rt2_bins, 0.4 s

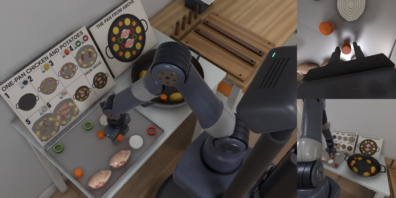R 421 188 884, 0 0 -100, 13 -99 0, 42. Base. Camera -67 578 2072, 36 -43 -83, -75 -66 1

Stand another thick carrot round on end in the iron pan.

0 128 128 128 128 128 129 172 128 128 128
